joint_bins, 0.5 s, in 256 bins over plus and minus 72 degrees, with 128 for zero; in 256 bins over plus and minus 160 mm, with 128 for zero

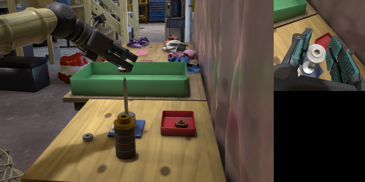R joints 121 65 76 123 -100 -46 -145, 738 -192 234, 69 45 -57, 54 -84 0, 40. Torso joints 406. Base. Camera 773 -1021 418, 0 95 -33, 100 -1 -4

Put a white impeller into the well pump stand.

128 129 128 128 129 128 127 68 128 128 128 128
